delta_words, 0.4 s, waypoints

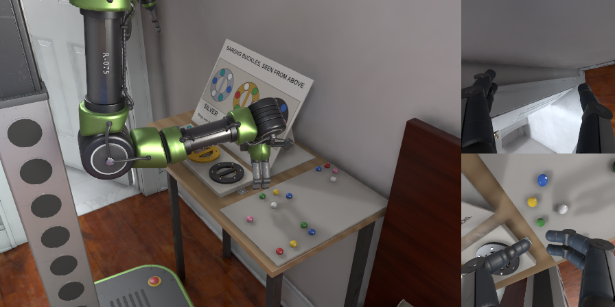R 65 693 940, 0 100 1, 12 1 -99, 22, tips 0 -20 129, 12 19 131, -12 19 131. L -303 490 1813, 9 66 75, 16 73 -67, 126, tips 0 75 145, 12 -74 147, -12 -74 147. Base. Camera 749, 0 54 84, 100 1 0

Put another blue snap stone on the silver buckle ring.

R right 120 down 16 near 136 cw 21 open 1t500500500i500500500m500500500 L right 0 tipaway 0 B500500500
